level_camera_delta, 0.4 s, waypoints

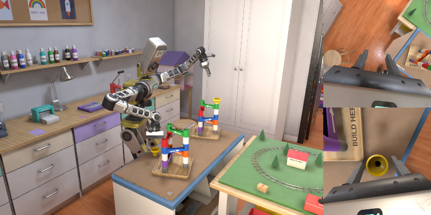R -54 737 1399, -2 94 -33, -100 0 6, 78. L 392 398 2092, 38 93 -1, -23 9 -97, 50. Base. Camera 780, -1 31 95, 100 2 0

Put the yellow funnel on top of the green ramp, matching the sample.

R500495500500500500470 L500500500 B500500500
